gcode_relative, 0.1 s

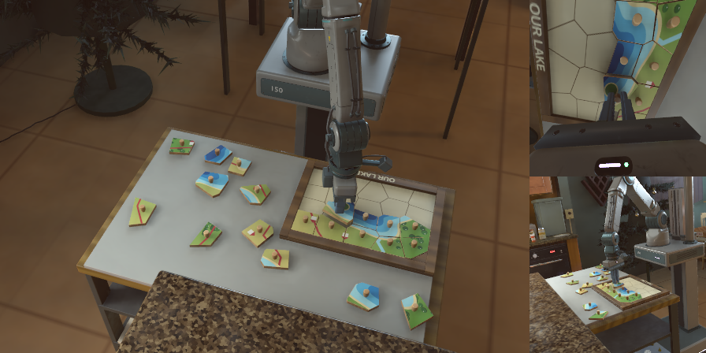R 486 187 841, 0 0 -100, 95 32 0, 11. Base. Camera 1381 305 1864, -66 -22 -72, -32 95 0

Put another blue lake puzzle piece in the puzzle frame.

G91 G1 X0.0 Y0.0 Z0.0 A0.0 B0.0 C0.0 S0.0
